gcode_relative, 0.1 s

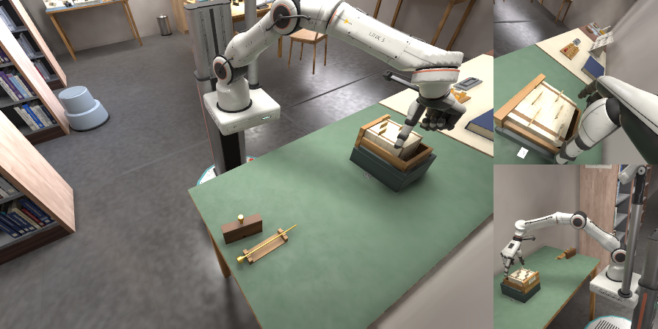R 649 426 984, 2 0 -100, -13 99 -1, 100, tips 21 -16 175, 21 148 176, 9 62 105, -14 57 94, -30 56 84. Base. Camera 1010 -312 1492, -67 25 -70, 40 91 -6

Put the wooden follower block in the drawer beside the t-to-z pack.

G91 G1 X-0.2 Y-9.4 Z13.0 A0.1 B-0.3 C-0.2 S100.0
